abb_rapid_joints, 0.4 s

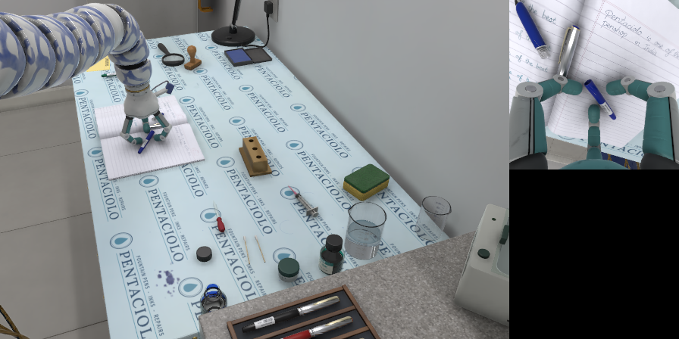R joints -68 20 -6 5 -7 -26 159, 289 566 16, 2 7 -100, 17 -98 -6, 37, tips 0 -26 133, 23 14 133, -23 13 133. Torso joints 681. Camera 484 -490 723, 7 79 -62, 100 -8 0
MoveAbsJ [-67.6,20.2,-6.1,4.9,-6.6,-25.5,159.2], vmax, fine, tool0;
g_MoveTo 36.7;
Set_thumb [0.0,-26.5,132.8];
Set_index [22.7,13.6,132.9];
Set_middle [-22.7,13.1,132.9];
Set_torso [680.8];

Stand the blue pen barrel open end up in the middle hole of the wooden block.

MoveAbsJ [-67.6,20.4,-6.0,4.5,-6.5,-25.1,159.3], vmax, fine, tool0;
g_MoveTo 34.0;
Set_thumb [0.0,-24.2,132.7];
Set_index [20.7,12.1,132.9];
Set_middle [-20.2,11.5,132.9];
